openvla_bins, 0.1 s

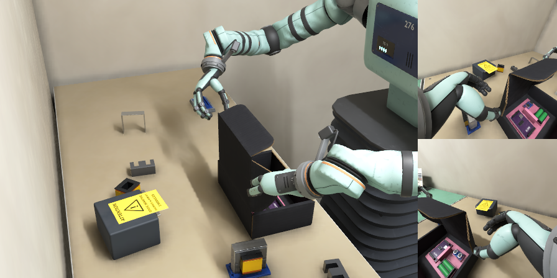R 21 -71 1193, 44 89 -15, -86 36 -36, 38, tips 12 14 105, 18 65 105, 4 65 105. L 122 91 922, 1 21 98, 99 -16 2, 39, tips 12 -14 104, 17 -65 105, 4 -65 105. Base. Camera 1542, -1 -86 -52

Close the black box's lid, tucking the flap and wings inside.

126 130 126 128 118 120 123 128 128 128 128 128 128 128 128 128 125 128 129 131 139 132 124 128 128 128 128 128 128 128 128 128 128 128 128
